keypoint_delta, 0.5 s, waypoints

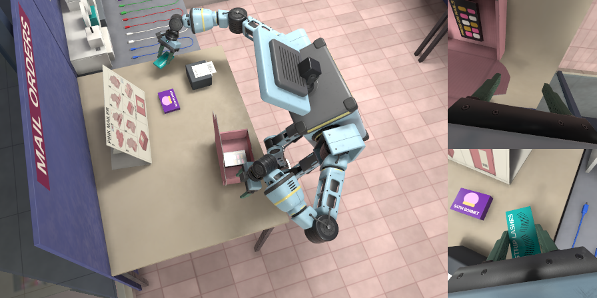R -275 1599 1270, -37 81 -45, -77 0 64, 53. L 113 1472 519, -37 93 -6, 16 0 -99, 86. Base. Camera 1682, 2 91 42, 100 -3 0

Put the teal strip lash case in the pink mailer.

R601440366528523537553532535 L500500500500500500500500500 B500500500
